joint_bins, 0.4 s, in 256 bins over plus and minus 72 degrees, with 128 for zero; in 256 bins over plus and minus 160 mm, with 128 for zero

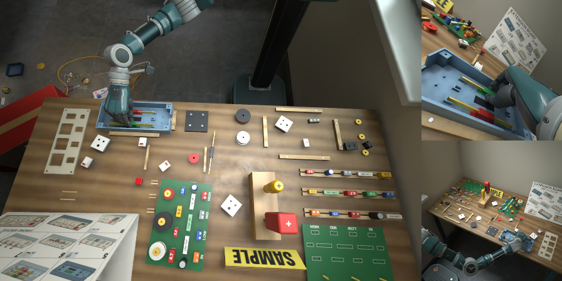R joints 11 58 15 61 84 -49 -43, 537 -636 23, 33 -1 -94, 94 -2 33, 1, tips 15 35 125, 16 58 126, 7 45 62, -10 42 56, -22 42 51. Torso joints 645. Base. Camera 809 -329 667, -33 -1 -95, -6 100 1

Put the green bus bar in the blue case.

128 128 128 128 128 128 128 16 128 125 128 128 132 128 128 128 128 128 128 128 128 128 128 128 128 128 128
